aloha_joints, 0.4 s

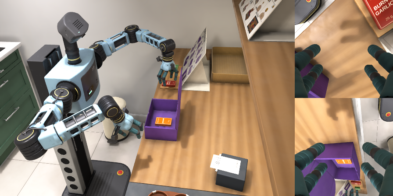R joints 73 92 -58 130 -72 75 51, 393 -260 1027, 25 38 -89, -96 24 -16, 56, tips 18 -36 131, 19 36 131, -19 37 131, -19 -36 131. L joints 104 57 -100 100 -82 91 94, 483 264 979, 0 0 -100, 63 78 0, 71, tips 19 44 131, 19 -43 131, -19 -43 131, -19 43 131. Torso joints 663. Base. Camera 673 -1121 1838, -19 80 -58, 98 19 -6
[1.822, 0.993, -1.737, 1.748, -1.425, 1.589, 1.632, 0.64, 0.019, 0.044, 0.131, 0.019, -0.043, 0.131, -0.019, -0.043, 0.131, -0.019, 0.043, 0.131, 1.280, 1.607, -1.018, 2.273, -1.250, 1.312, 0.895, 0.50, 0.018, -0.036, 0.131, 0.019, 0.036, 0.131, -0.019, 0.037, 0.131, -0.019, -0.036, 0.131, 0.663, 0.000, 0.000, 0.000]

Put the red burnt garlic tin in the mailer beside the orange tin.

[1.801, 1.095, -1.732, 1.737, -1.456, 1.598, 1.170, 0.64, 0.019, 0.044, 0.131, 0.019, -0.044, 0.131, -0.019, -0.045, 0.131, -0.019, 0.044, 0.131, 1.280, 1.606, -1.018, 2.273, -1.250, 1.312, 0.896, 0.51, 0.018, -0.037, 0.131, 0.019, 0.036, 0.131, -0.019, 0.038, 0.131, -0.019, -0.037, 0.131, 0.663, 0.000, 0.000, 0.000]
